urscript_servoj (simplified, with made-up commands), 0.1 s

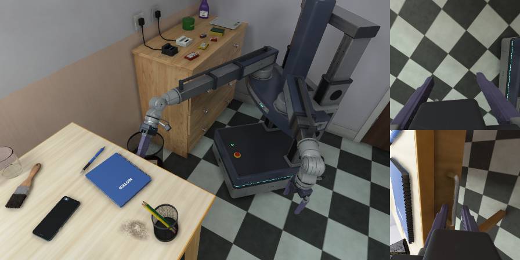R joints -26 162 195 27 -49 57, 833 307 703, 44 60 -67, -47 -48 -74, 24. L joints 67 47 44 0 -90 -67, 244 622 624, 0 0 -100, 0 -100 0, 80. Torso joints 374. Camera 798 1034 1523, -20 -70 -69, -97 24 4
right: servoj([-0.4562, 0.162, 0.195, 0.4795, -0.8535, 0.9951])
right: rq_move(177)
left: servoj([1.1657, 0.047, 0.044, 0.0001, -1.5719, -1.1659])
left: rq_move(0)
set_torso([0.374])

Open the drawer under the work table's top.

right: servoj([-0.4597, 0.164, 0.197, 0.4675, -0.8596, 1.0045])
